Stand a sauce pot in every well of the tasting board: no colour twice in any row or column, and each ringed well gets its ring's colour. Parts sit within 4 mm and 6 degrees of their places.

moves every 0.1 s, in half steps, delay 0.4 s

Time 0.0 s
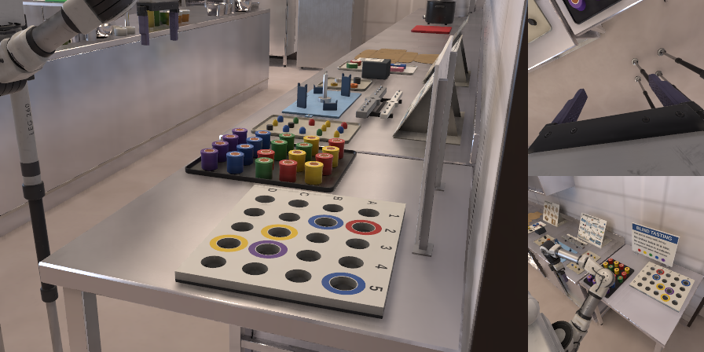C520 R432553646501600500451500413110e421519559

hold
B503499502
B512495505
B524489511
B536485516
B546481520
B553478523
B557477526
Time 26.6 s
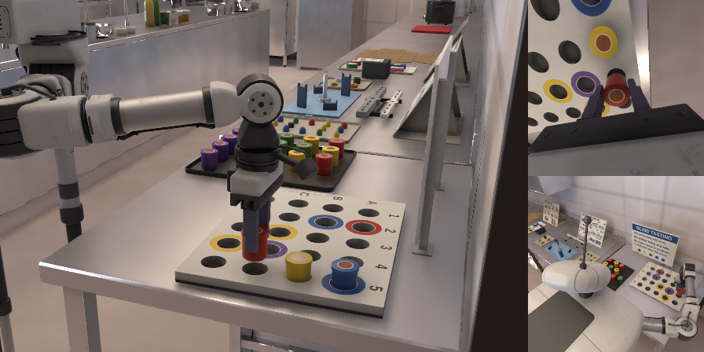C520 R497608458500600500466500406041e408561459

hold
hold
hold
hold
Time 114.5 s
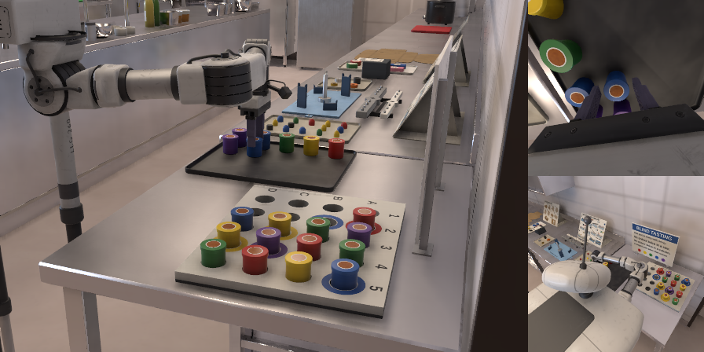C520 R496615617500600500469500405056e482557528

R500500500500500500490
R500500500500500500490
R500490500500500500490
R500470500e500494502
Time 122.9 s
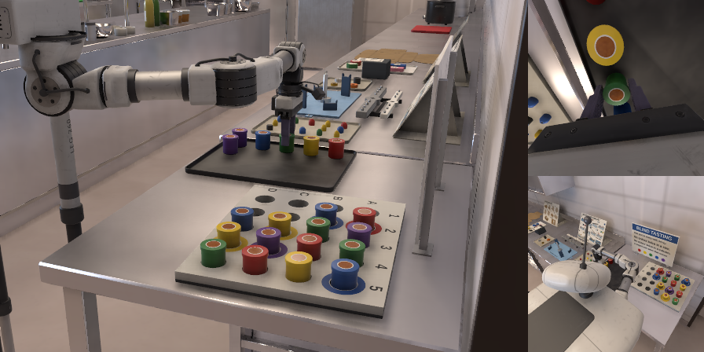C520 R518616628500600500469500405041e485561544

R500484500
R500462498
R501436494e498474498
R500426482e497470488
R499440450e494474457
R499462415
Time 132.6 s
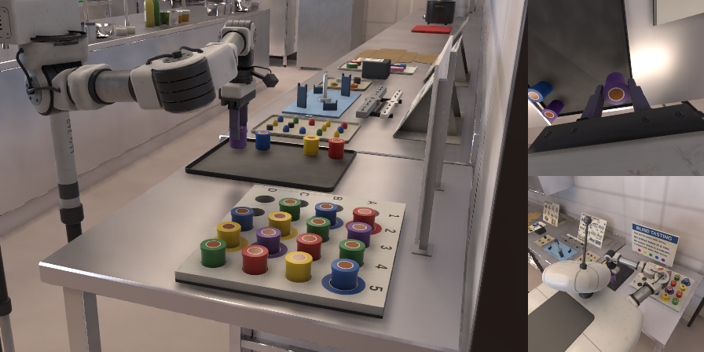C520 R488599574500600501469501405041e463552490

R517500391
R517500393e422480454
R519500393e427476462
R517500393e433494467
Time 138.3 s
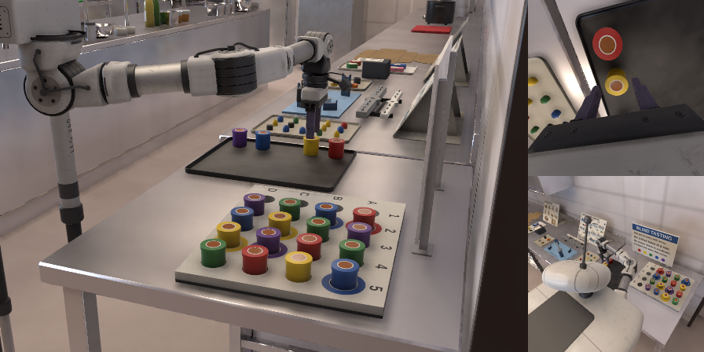C520 R534609622500600500469500405055e484556546

R500542498
R500522500500500500500
R498508500
hold
hold
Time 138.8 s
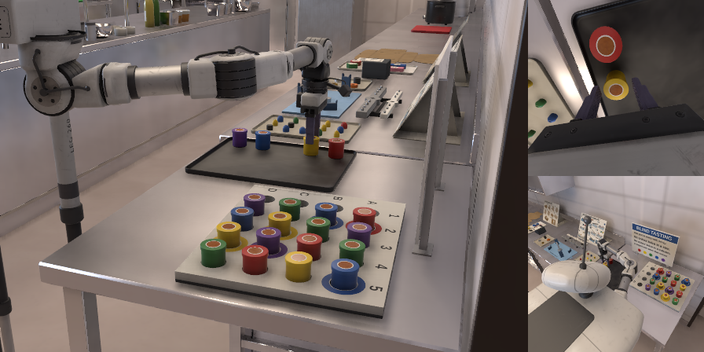C520 R534615622500600500469500405055e485559546

R500504500500500500490
R500504500500500500490
R500502500500500500490
R500484500
R500462500
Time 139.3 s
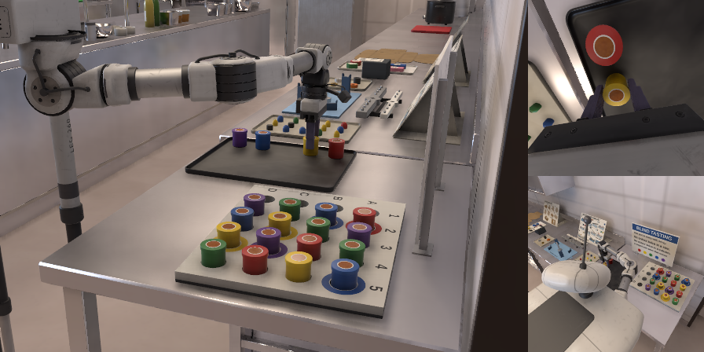C520 R534616622500600500470500405041e485559546

R503436494
R504426480
R511440447
R517462415
R519484397
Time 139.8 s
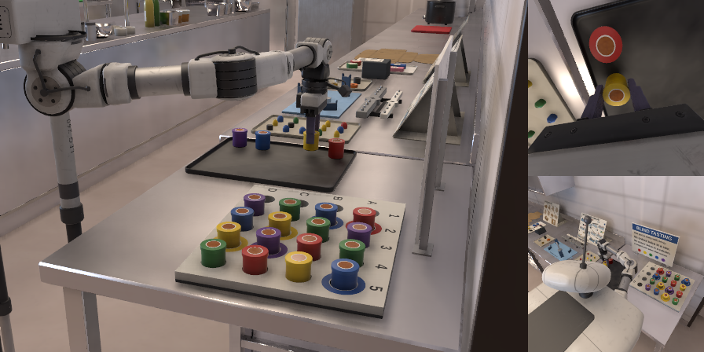C520 R534608621500600500470500405041e484555546

R519494393
R521498394
R521500396
R519500395
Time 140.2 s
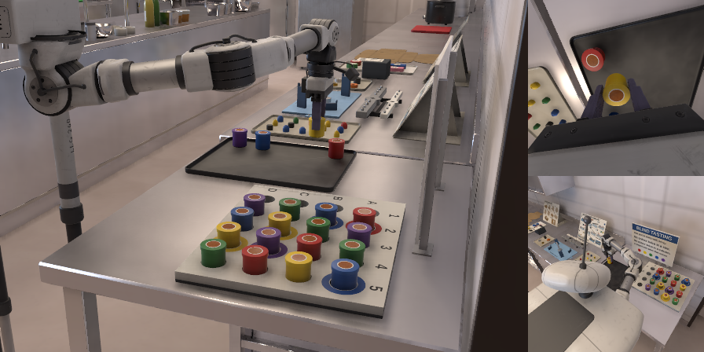C520 R537599605501600500470500405041e483551533

R519500393
R519500393
R521500394
R521500394e477510451
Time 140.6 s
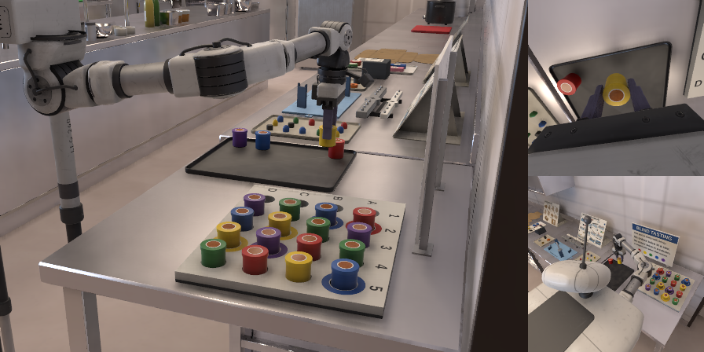C520 R541599582500600500470500405041e479551518

R521500394
R521500394
R519500393
R519500393
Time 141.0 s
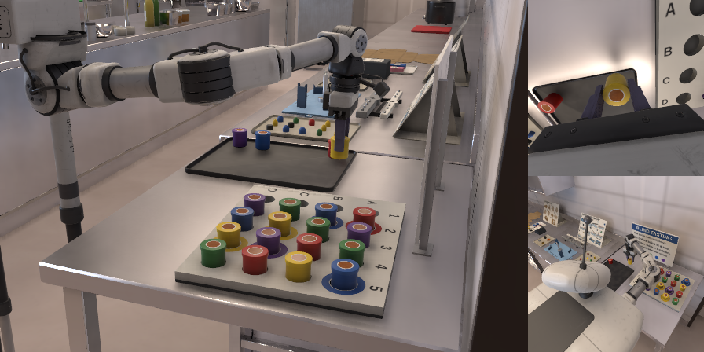C520 R546599559500600500470500405041e473552506

R521502396
R520506404
R517514413
R510522441
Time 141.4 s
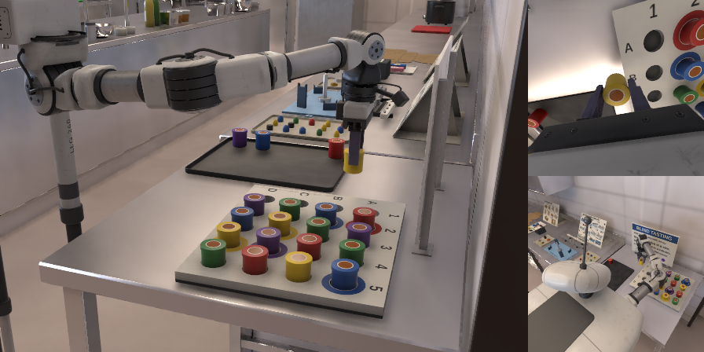C520 R550599536500600500470500405041e469552498

R505528466
R503530486
R500526498
R500516502
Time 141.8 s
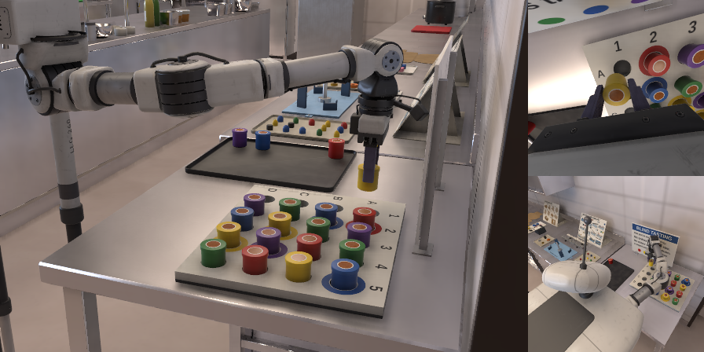C520 R553603517500600500470500405041e467554494

hold
hold
hold
R500516500
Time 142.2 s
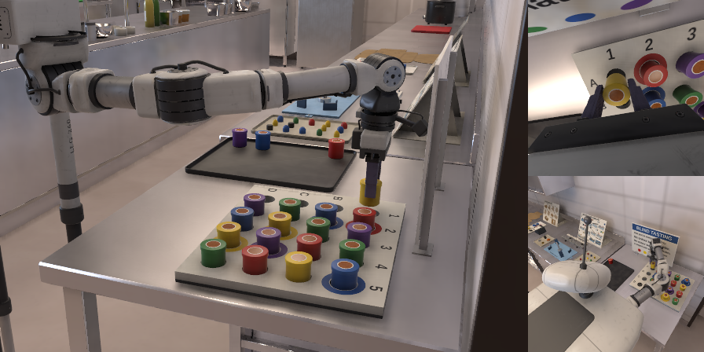C520 R554608516500600499470500405041e466557494

R500530500
R500538498
R500534500500500500514
R500520500
hold
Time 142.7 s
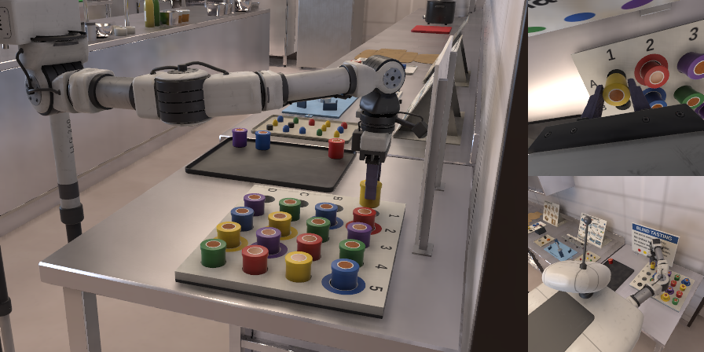C520 R554610516500600500470500405041e466558494

hold
hold
hold
hold
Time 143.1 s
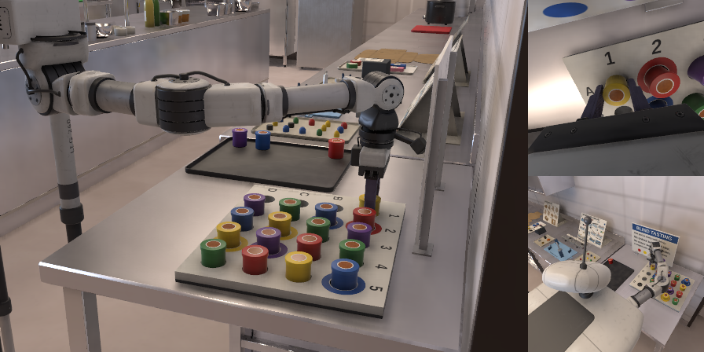C520 R554615516500600499469500405041e466561493

hold
R498476502
R495452508
R483450532
R468464559
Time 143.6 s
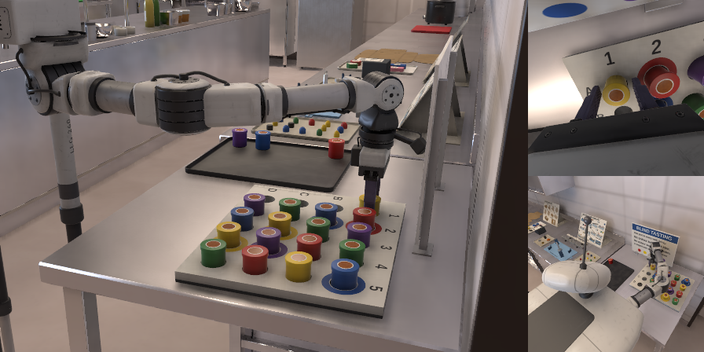C520 R554615516500600500469500405055e466561493

R458478578
R451490587
R448498593
R448500595
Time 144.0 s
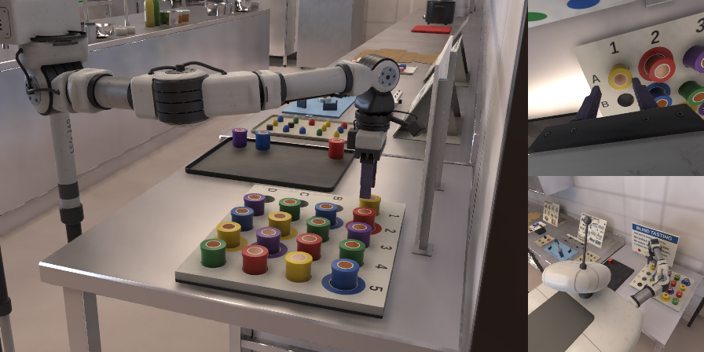C520 R550606523500600499470499405055e465556492

R448500595502500502500
R448500595
R448500595
R448500593
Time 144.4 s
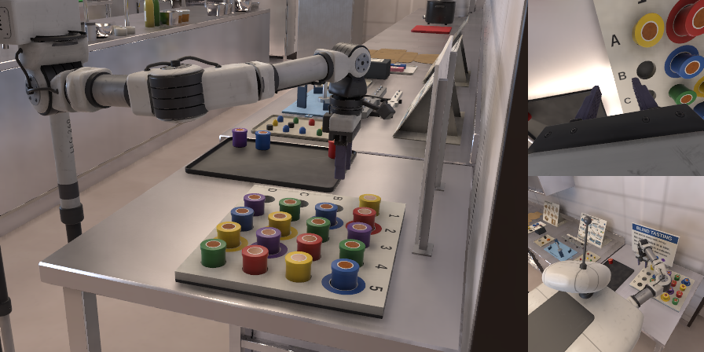C520 R538605545501600499469499405055e465554492

R448498593e521506528
R448498593e523506532
R448500595e524500539
R448502595e526496545
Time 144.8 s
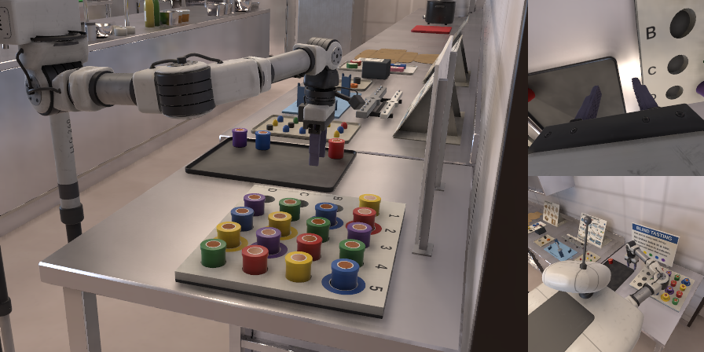C520 R528605563500600499469500405055e468554496

R448500593
R448500593
R448500593
R450500593
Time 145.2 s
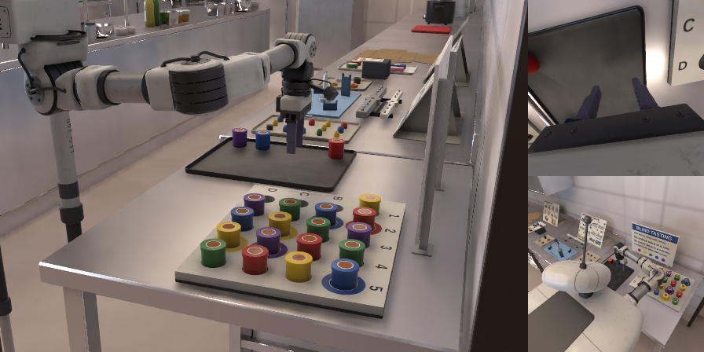C520 R517605584500600500469500405055e473554505

R450498593
R448498595
R448500595
R448500593
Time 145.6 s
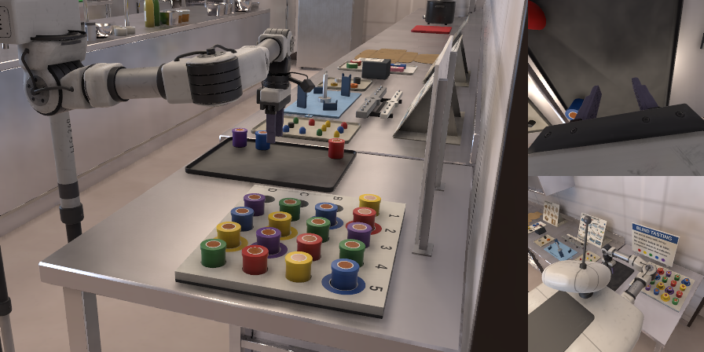C520 R505605604500600500469500405055e479552518

R451500587
R456500578
R468500561
R478502542
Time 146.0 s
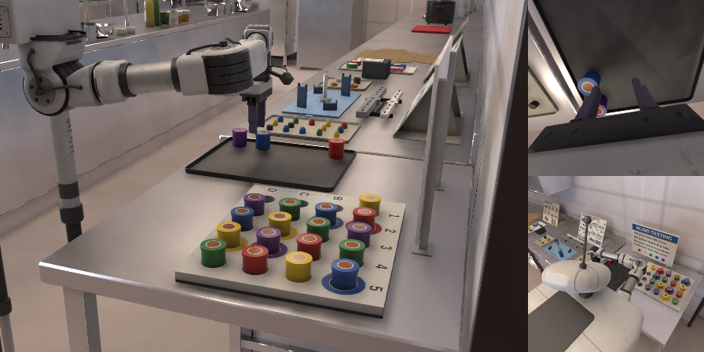C520 R494605625500600500469500405055e483551535

R488512521
R495520506
R500516500
hold
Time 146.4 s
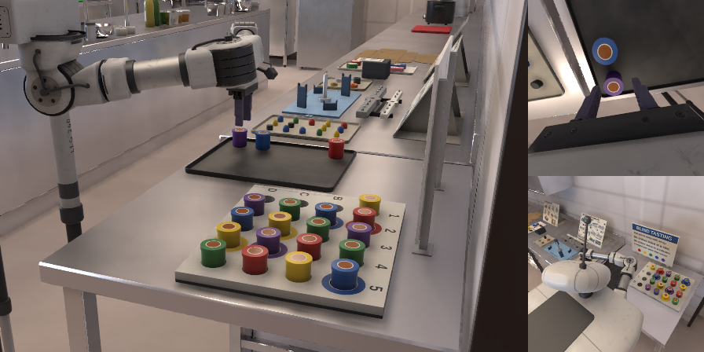C520 R487605638500600500469500405055e484551548

hold
hold
R500526500
R498550502500500500461
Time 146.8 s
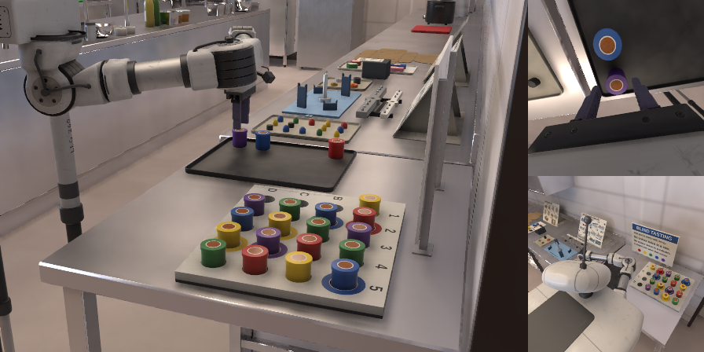C520 R486608639500600500469500405055e484552549

R498544502
R500522500
hold
R500502500
hold
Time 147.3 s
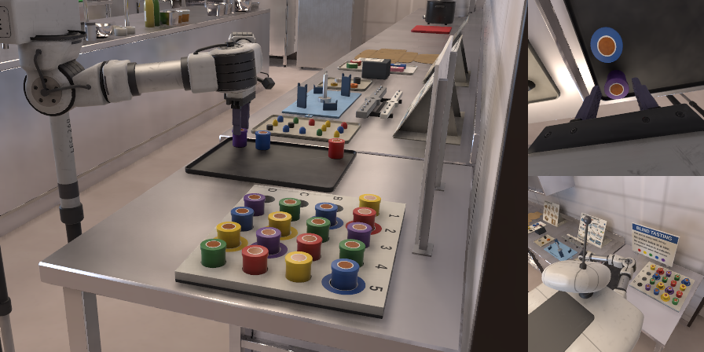C520 R486615639500600500469500405055e484556549

R500500500500500500490
R500500500500500500490
R500490500500500500490
R500470500
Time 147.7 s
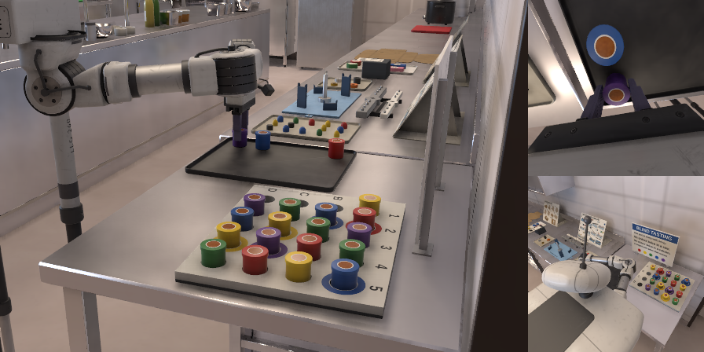C520 R486616639500600500469500405041e484556549

R502448496
R505430492
R513432471
R526450438
R537472413
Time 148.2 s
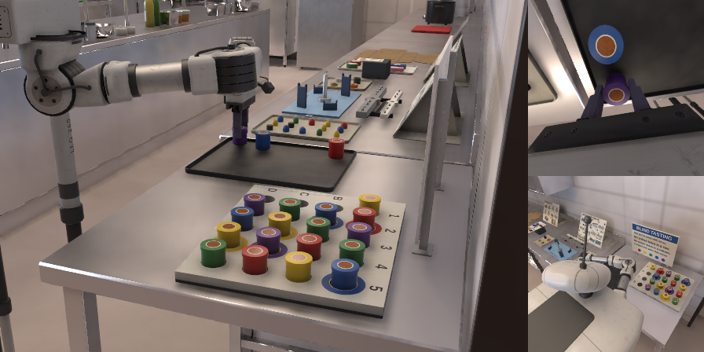C520 R486612639500600500469500405041e484553548

R542490404
R542498402
R542500404
R542500404e478514419
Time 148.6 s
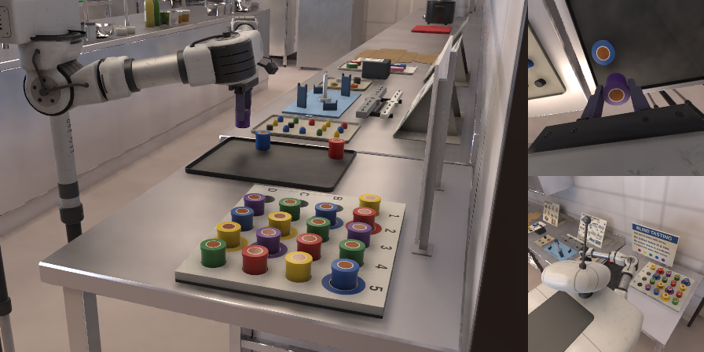C520 R490599630500600500470500405041e483548537

R540500402
R542500402
R542500404
R542500404
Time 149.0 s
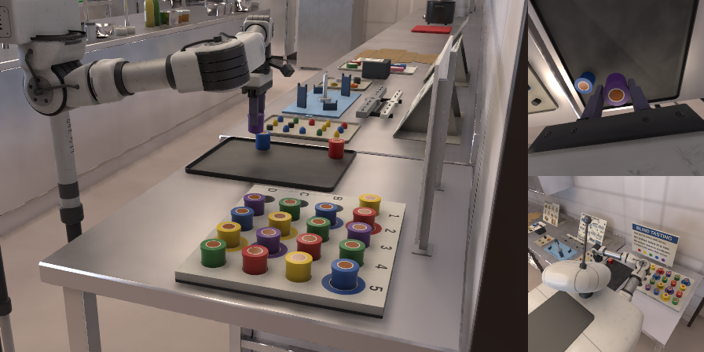C520 R499599609500600500470500405041e479550518

R542500402
R542500402
R542500404
R542500404
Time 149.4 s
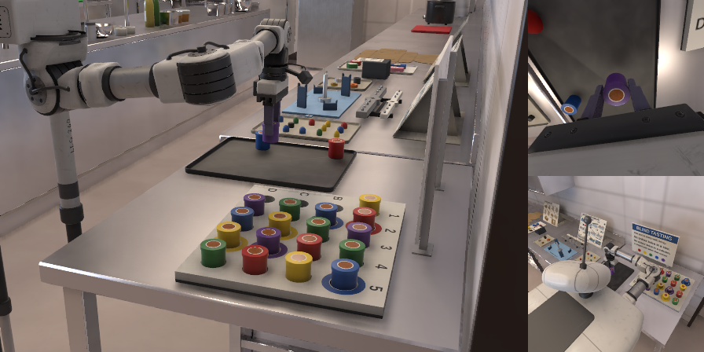C520 R508599587500600500470500405041e472551503

R542500402
R542502402
R542500402
R542500404
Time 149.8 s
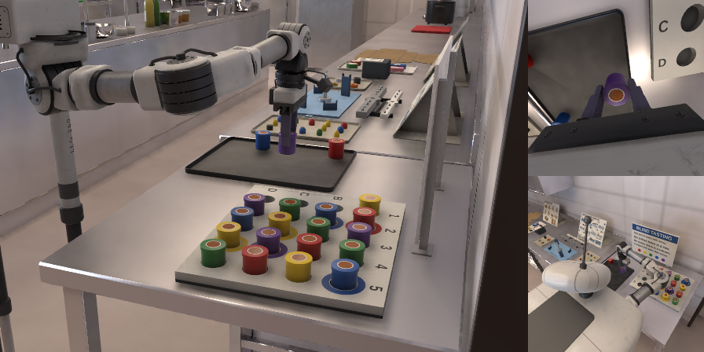C520 R517599566500600500470500405041e464553492

R540500404
R540504406
R537510413
R529520433
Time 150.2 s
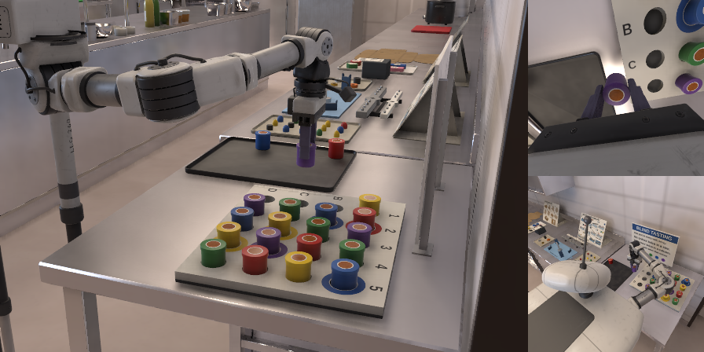C520 R527599545499600500470500405041e459554485

R518528460
R508530481
R503528492
R500520498
